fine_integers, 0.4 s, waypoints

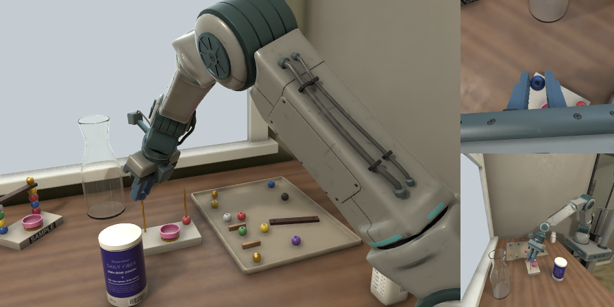R 693 254 123, 42 28 -86, 56 -83 1, 20. Base. Camera -185 346 541, 88 -30 -36, -33 -94 -2
69315,25440,12284,-27663,-8538,-7557,2011,0,0,0

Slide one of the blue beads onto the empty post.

69202,25473,6564,-27659,-8553,-7551,1618,1,0,-1
